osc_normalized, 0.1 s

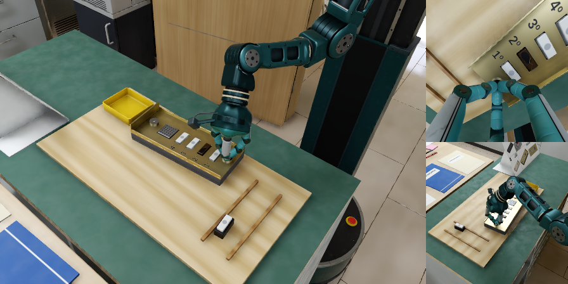R 486 -110 920, 1 -1 -100, -91 -42 -1, 2, tips 0 -9 151, 8 5 151, -8 5 151. Base. Camera 1028 234 1591, -58 -42 -70, -62 78 4

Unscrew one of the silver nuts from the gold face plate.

[0.000, 0.000, 0.000, -0.004, 0.003, 0.359, 0.91, 0.000, -0.007, -0.001, 0.000, 0.000, 0.000, -0.008, 0.001, 0.000, 0.000, 0.000, 0.000]
